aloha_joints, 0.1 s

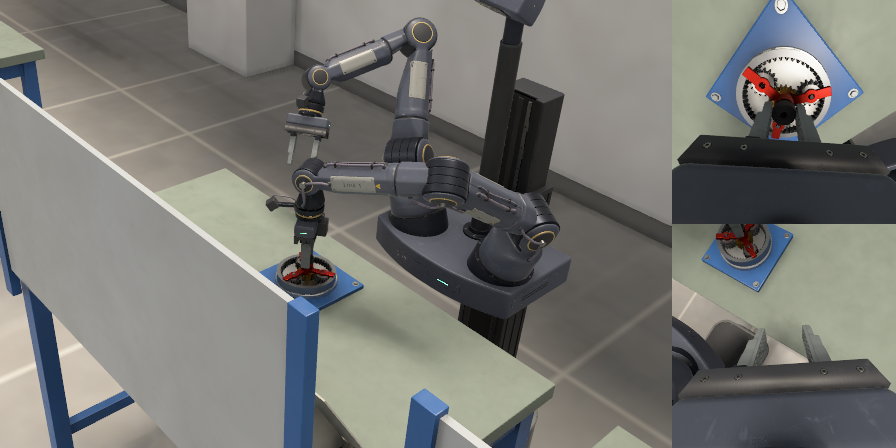R joints -20 -30 -47 121 -9 56 116, 299 -364 176, 47 33 -82, 57 -82 0, 48. L joints -21 63 36 67 -47 78 -168, 480 -121 77, 0 0 -100, -78 -62 0, 30. Torso joints 471. Base. Camera 1565 1103 1208, -59 -61 -53, -74 67 5
[-0.371, 1.095, 0.623, 1.177, -0.819, 1.363, -2.939, 0.28, -0.354, -0.531, -0.815, 2.108, -0.164, 0.973, 2.029, 0.44, 0.471, 0.000, 0.000, 0.000]

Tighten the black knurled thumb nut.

[-0.367, 1.096, 0.628, 1.179, -0.822, 1.366, -2.977, 0.41, -0.354, -0.530, -0.815, 2.108, -0.164, 0.973, 2.029, 0.44, 0.471, 0.000, 0.000, 0.000]
